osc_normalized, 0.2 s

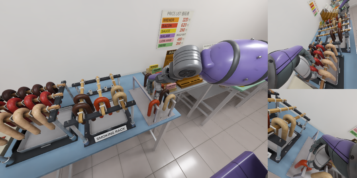R 435 -239 1007, -4 2 -100, 100 0 -4, 30, tips 15 24 124, 24 69 125, 6 70 126, -10 40 66. L 507 403 1118, 0 0 -100, -71 71 0, 30, tips 15 -24 125, 24 -69 125, 6 -69 125, -10 -40 66. Base. Camera 169 -32 1311, 71 -28 -64, -37 -93 0

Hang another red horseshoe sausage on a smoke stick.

[-0.036, -0.063, -0.084, 0.000, 0.000, 0.000, 0.37, 0.000, 0.000, 0.000, 0.000, 0.000, 0.000, 0.000, 0.000, 0.000, 0.000, 0.000, 0.000, 0.000, 0.000, 0.000, 0.000, 0.000, 0.000, 0.37, 0.000, 0.000, 0.000, 0.000, 0.000, 0.000, 0.000, 0.000, 0.000, 0.000, 0.000, 0.000, 0.000, 0.000, 0.000]
